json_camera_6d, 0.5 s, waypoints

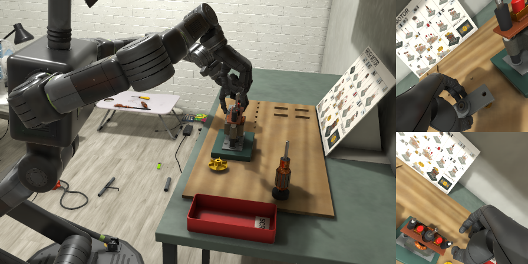R 109 -115 1106, -2 90 44, 98 11 -17, 16, tips 15 25 124, 15 68 125, 7 44 74, -10 40 66, -22 39 60. L 125 -76 1394, 2 90 44, -98 -7 18, 32, tips 15 -22 124, 24 -70 125, 6 -70 125, -10 -42 56, -22 -42 51. Base. Camera 601, 2 -90 -44
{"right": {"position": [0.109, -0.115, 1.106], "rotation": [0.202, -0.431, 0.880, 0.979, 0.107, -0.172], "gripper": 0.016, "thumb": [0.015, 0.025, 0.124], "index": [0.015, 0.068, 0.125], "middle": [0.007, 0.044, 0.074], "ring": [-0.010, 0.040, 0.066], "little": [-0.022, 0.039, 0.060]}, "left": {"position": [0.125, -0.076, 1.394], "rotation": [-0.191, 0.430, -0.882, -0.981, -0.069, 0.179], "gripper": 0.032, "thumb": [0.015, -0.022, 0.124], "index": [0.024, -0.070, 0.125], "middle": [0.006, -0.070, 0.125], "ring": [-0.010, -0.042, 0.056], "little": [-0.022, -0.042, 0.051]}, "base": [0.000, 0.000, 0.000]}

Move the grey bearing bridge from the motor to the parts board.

{"right": {"position": [0.108, -0.115, 1.106], "rotation": [0.201, -0.432, 0.879, 0.979, 0.107, -0.172], "gripper": 0.016, "thumb": [0.015, 0.025, 0.124], "index": [0.015, 0.068, 0.125], "middle": [0.007, 0.043, 0.074], "ring": [-0.010, 0.041, 0.066], "little": [-0.021, 0.039, 0.060]}, "left": {"position": [0.125, -0.067, 1.400], "rotation": [-0.190, 0.431, -0.882, -0.982, -0.068, 0.178], "gripper": 0.017, "thumb": [0.017, -0.046, 0.117], "index": [0.023, -0.058, 0.122], "middle": [0.006, -0.057, 0.121], "ring": [-0.011, -0.042, 0.057], "little": [-0.022, -0.042, 0.051]}, "base": [0.000, 0.000, 0.000]}
